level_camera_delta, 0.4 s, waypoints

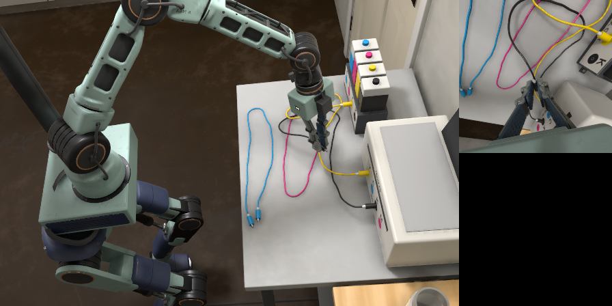R 112 1014 724, 14 98 -17, 76 0 64, 11. Camera 1902, -10 82 57, 99 12 0

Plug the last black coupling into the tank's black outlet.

R542505578501441500489
